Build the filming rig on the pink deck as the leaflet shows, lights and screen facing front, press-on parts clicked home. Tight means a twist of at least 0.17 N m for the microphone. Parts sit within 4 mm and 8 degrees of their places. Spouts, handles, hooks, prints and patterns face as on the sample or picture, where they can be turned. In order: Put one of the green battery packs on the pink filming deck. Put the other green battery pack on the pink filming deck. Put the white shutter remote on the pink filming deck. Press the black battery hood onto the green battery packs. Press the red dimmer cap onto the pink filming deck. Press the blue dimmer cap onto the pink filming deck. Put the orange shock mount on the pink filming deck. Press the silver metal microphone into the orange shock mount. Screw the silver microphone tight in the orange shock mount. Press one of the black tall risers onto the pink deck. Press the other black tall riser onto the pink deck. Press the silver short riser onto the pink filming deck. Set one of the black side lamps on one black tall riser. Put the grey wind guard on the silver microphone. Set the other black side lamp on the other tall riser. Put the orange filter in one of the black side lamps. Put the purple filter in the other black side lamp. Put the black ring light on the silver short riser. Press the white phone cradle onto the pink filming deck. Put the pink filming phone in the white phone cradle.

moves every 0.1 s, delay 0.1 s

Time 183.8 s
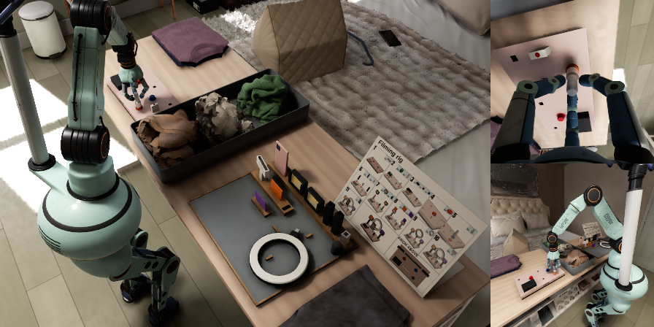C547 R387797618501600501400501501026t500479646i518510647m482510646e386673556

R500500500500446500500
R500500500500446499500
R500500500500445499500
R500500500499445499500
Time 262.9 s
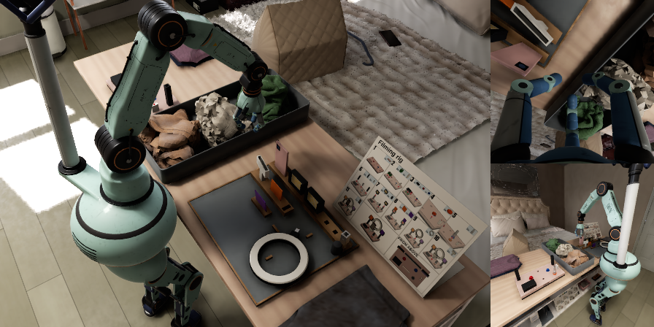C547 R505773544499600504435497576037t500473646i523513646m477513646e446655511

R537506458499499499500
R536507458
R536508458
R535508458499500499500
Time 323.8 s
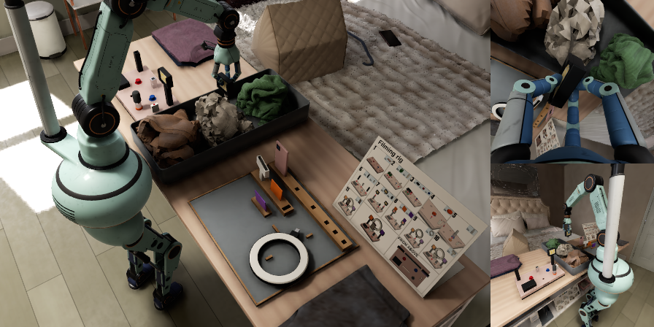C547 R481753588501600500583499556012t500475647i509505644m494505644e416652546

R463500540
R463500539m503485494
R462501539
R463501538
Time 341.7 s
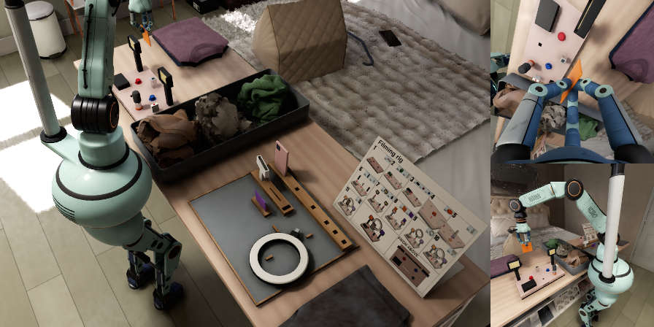C547 R394749668499600501583500556001t500491647i506505646m493505646e389667584

R461501535
R468507528
R481516516501500499500
R493516506
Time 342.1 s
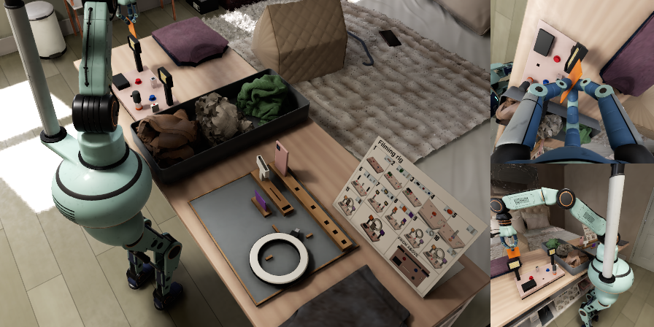C547 R378750683500600501582500557001t500491647i506505646m493505646e382680596

hold
R500501500
hold
hold
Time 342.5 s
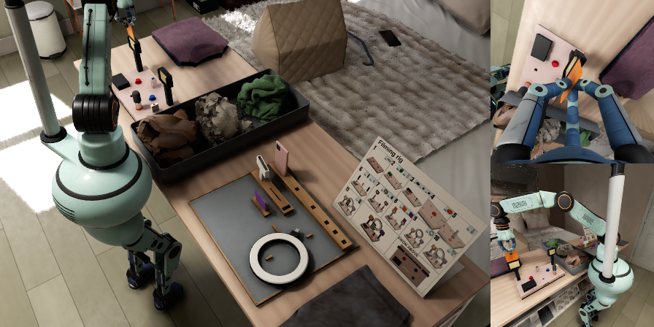C547 R376754684501600502582499557001t500491647i506505646m493505646e380682597

hold
R501500500500500501500
R500502500498500502500
R499504500496500503500
R499506501
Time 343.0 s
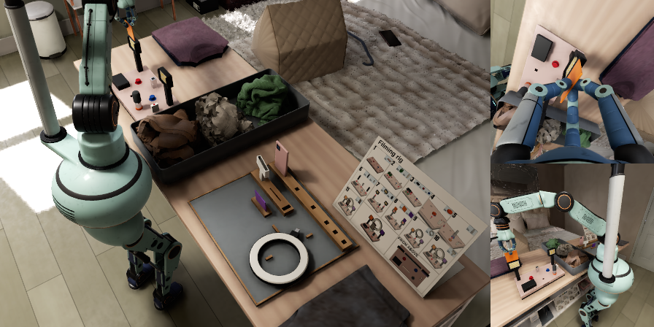C547 R376755684499600501582500557001t500491647i506505646m493505646e381682598

R500507500499500501500
R500505499
R500505500
R500506501
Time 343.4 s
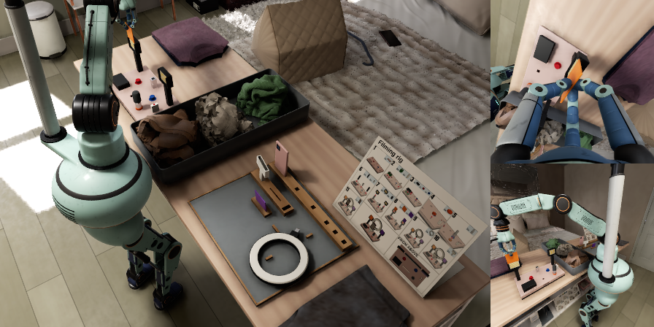C547 R376757684497600498582504557001t500491647i506505646m493505646e381685600

R500506500
R500506500
R500506500
R500506500
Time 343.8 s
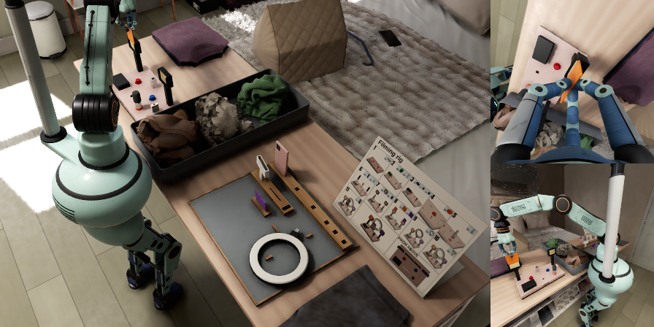C547 R376760685497600498582503557001t500491647i506505646m493505646e381685600

R500506500
R500505500
R500505500
R500506500
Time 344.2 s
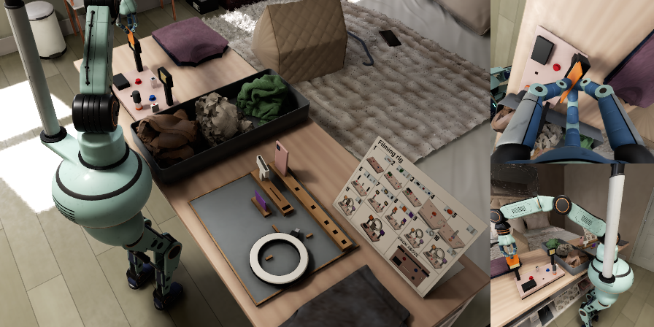C547 R376762685497600498582503557001t500491647i506505646m493505646e381686600

R500506499
R500506500
R500505500
R500505500
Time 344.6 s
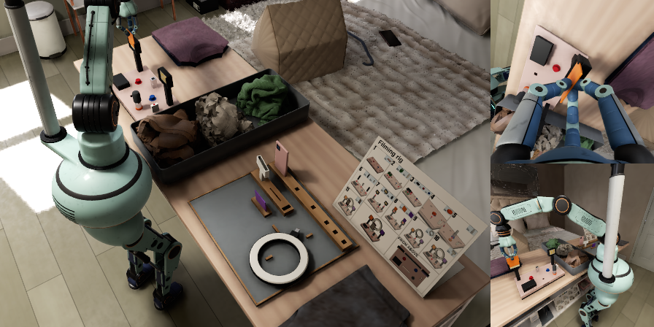C547 R376765684497600498582503557001t500491647i506505646m493505646e381686601

R500505500
R500506500
R500506500
R500505500
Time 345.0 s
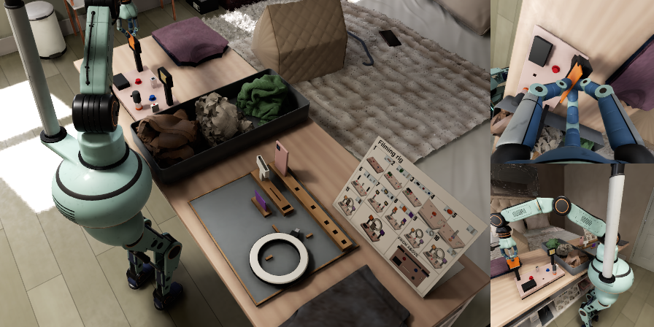C547 R376767684497600498582504557001t500491647i506505646m493505646e381687601

R500505500
R500506500
R501505500
R500500500
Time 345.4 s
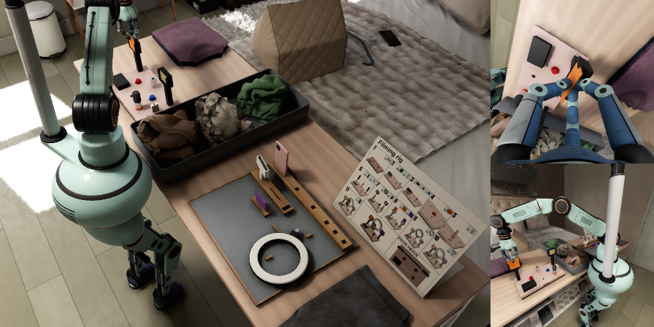C547 R376769685497600498582503557001t500491647i506505646m493505646e381687601

hold
hold
hold
hold
hold
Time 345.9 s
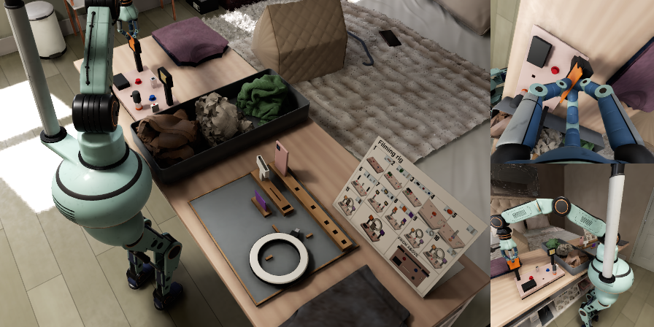C547 R376769685497600498582503557001t500491647i506505646m493505646e381688601

Rt500508496i493494495m507495496
Rt500503499i497498499m502498499
Rt500499500i501501500m499501500
Rt500497500i503502500m497502500
Rt500495500i505502500m496502500
Rt500491499i511505500m493503500
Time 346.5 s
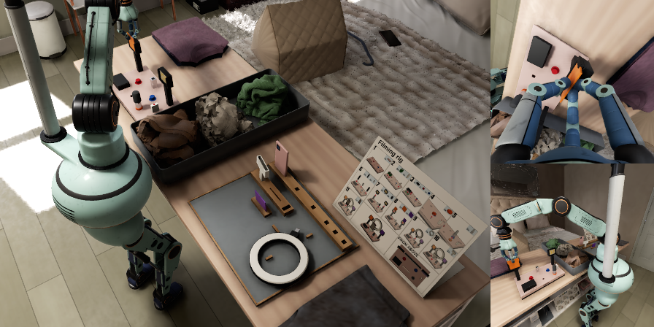C547 R376769685497600498582503557005t500488647i507506646m491506646e381688601

Rt500493499i512505500m493503500
Ri512505500
Rt500499500m497501501
Ri505502501
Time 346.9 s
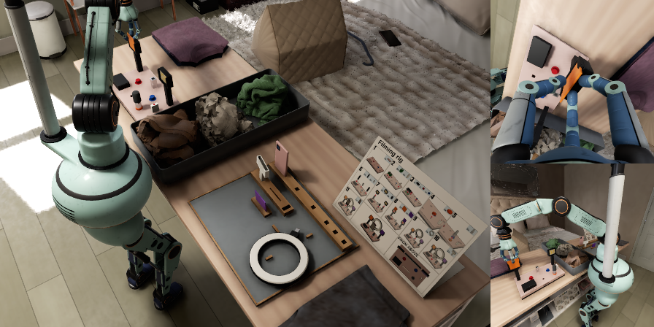C547 R376769685497600498582503557023t500481646i518511646m485509646e381688601

R501498500
R501490499i498499501
R502480497i496498500
R509473487i495498500
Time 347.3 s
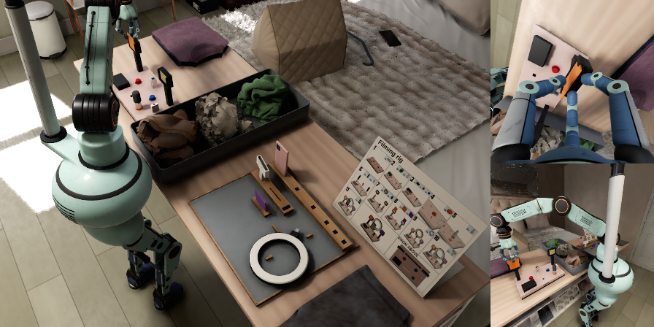C547 R376766684497600498582503557025t500481647i521512647m484509647e381687601

R519474475
R527484464i498499500
R531495458
R533499456500501499500
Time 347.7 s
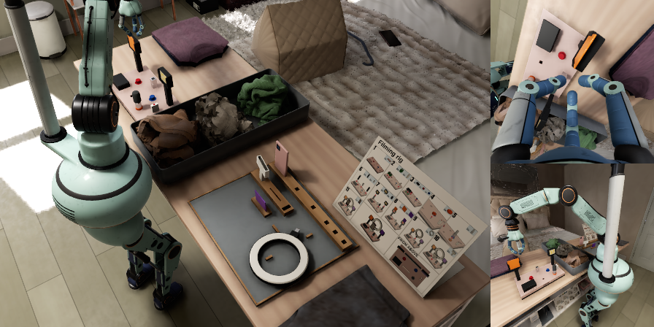C547 R385758672497600499582503557022t500480647i517510647m484509647e385674591

R533500456
R533500456
R534500455
R533500455500500499500
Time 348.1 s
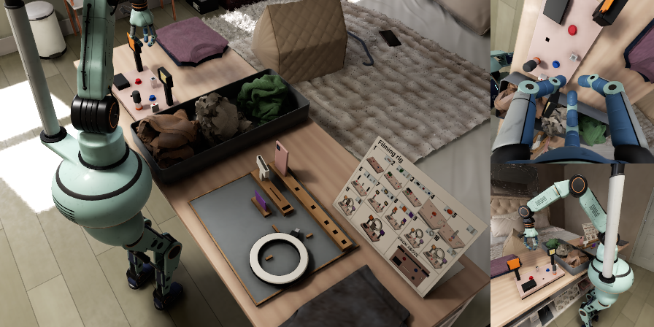C547 R399758653498600499582502557022t500480647i516510647m484509647e391661577

R533500456
R533500456
R534500455
R533501456500501499500
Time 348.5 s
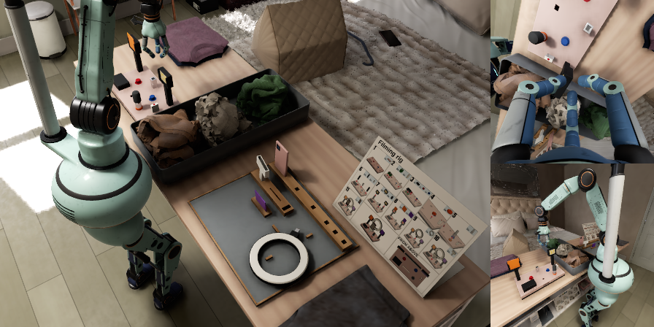C547 R414758633498600500582502557022t500480647i516510647m484509647e395653563

R533501456
R533502456
R533503455
R533504455
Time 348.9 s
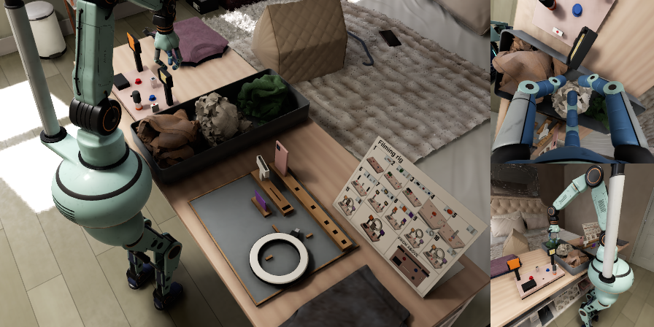C547 R428759614499600500583501556022t500480647i516510647m484509647e397648550

R532504456500501499500
R533505455
R533506455
R532507456499500499500
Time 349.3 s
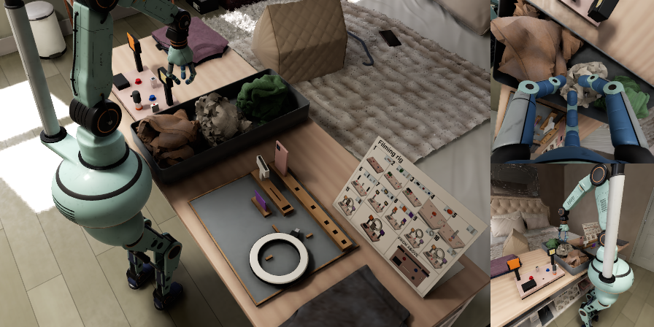C547 R442761594499600501583500555022t500480647i516510647m484509647e398646542

R532508456
R532509455499501498500
R532510455
R532511455500500499500
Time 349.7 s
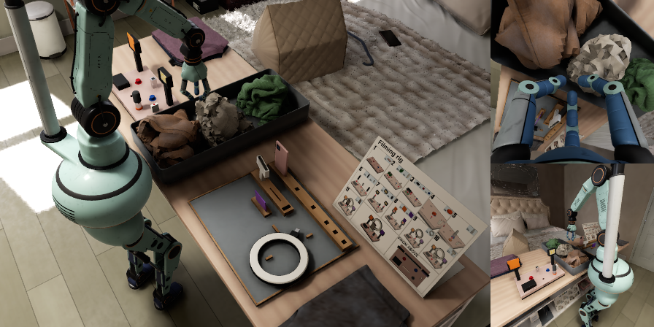C547 R456765574500600501584499555022t500480647i516510647m484509647e401645538

R532511456500500499500
R532512456
R532514455
R532514455
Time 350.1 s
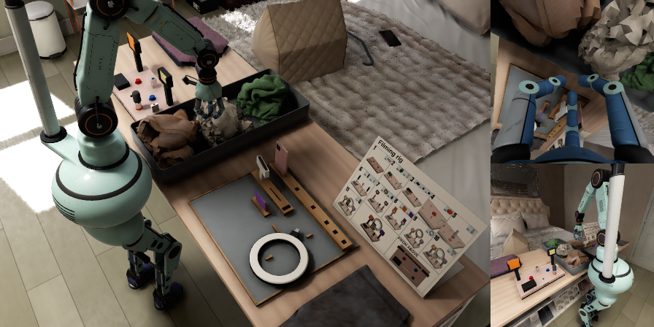C547 R469770555500600501584499555022t500481647i516510647m484509647e408647536

R532514456500501498500
R531514456
R531515455
R532515455
